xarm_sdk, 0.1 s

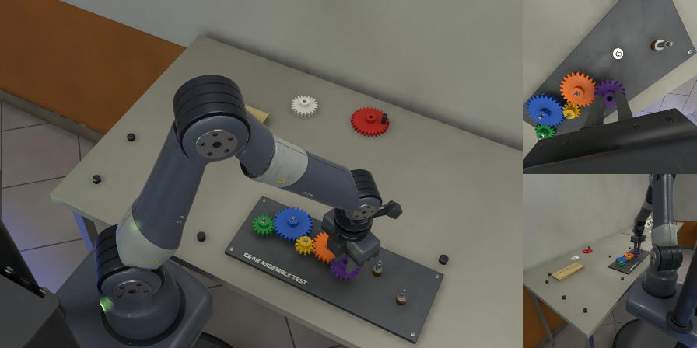R 324 -308 76, 1 -1 -100, -40 -92 0, 22. Base. Camera -330 -480 1177, 54 30 -78, 49 -87 0
arm.set_servo_cartesian([324.4, -307.5, 76.3, 179.8, -0.7, -23.6])
arm.set_gripper_position(173)
base.move(0.0, 0.0, 0.0)

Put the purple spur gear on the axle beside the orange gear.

arm.set_servo_cartesian([324.9, -307.8, 69.6, 179.7, -0.7, -23.6])
arm.set_gripper_position(2)
base.move(-0.1, 0.0, 0.0)
